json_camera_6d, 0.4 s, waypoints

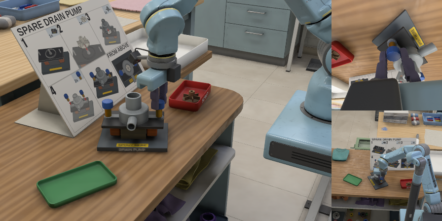R -10 -27 1014, -1 89 46, -51 39 -77, 25. Camera 547, 1 -89 -46
{"arm": {"position": [-0.010, -0.027, 1.014], "rotation": [0.860, 0.242, -0.449, -0.510, 0.391, -0.766], "gripper": 0.025}}

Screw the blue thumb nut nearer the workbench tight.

{"arm": {"position": [-0.006, -0.024, 1.010], "rotation": [0.488, 0.406, -0.773, -0.873, 0.219, -0.436], "gripper": 0.000}}
